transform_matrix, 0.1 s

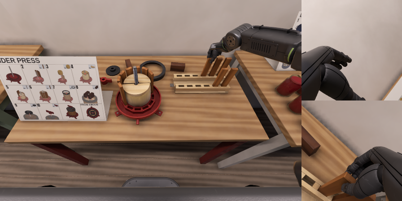R 693 -312 152, 0 0 -100, 100 1 0, 9, tips 12 27 105, 20 48 105, 5 48 106, -8 33 55, -18 33 50. L 451 404 419, 55 -27 -79, -71 34 -62, 81, tips 13 10 103, 18 -89 104, 3 -90 105, -11 -90 102, -24 -88 86. Base. Head 0 54. Camera 126 1 584, 58 0 -81, 0 -100 0
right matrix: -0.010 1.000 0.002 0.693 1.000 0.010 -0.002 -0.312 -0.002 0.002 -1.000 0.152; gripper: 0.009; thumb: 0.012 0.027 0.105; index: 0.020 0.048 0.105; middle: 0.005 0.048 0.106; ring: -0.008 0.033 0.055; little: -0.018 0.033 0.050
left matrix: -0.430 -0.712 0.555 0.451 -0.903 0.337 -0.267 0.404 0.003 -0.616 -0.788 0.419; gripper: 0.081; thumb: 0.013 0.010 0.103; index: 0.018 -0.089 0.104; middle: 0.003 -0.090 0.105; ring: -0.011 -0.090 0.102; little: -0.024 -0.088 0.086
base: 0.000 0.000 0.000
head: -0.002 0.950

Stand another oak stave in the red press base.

right matrix: -0.010 1.000 0.002 0.693 1.000 0.011 -0.002 -0.312 -0.002 0.002 -1.000 0.154; gripper: 0.000; thumb: 0.014 0.040 0.100; index: 0.019 0.044 0.104; middle: 0.005 0.041 0.103; ring: -0.008 0.033 0.053; little: -0.018 0.033 0.048
